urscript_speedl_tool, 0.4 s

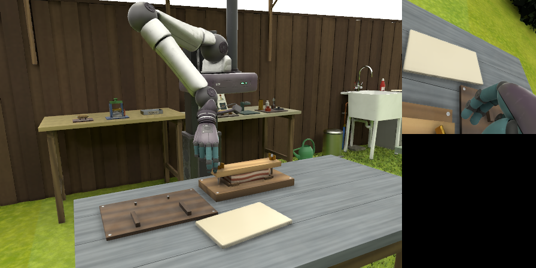R 29 301 895, 0 100 0, -3 0 -100, 34, tips 15 24 124, 23 72 125, 6 73 125, -10 40 66, -22 39 60. Base. Camera 397, 0 21 98, 100 2 0

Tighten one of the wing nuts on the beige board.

speedl(in_tool([0.063, -0.024, -0.001, 0.00, 0.00, 0.00]), a=5)
rq_move(157)
set_thumb([0.003, -0.006, 0.001])
set_index([0.000, 0.000, 0.000])
set_middle([0.000, 0.000, 0.000])
set_ring([0.000, 0.000, 0.000])
set_little([0.000, 0.000, 0.000])
set_base([0.000, 0.000, 0.000])
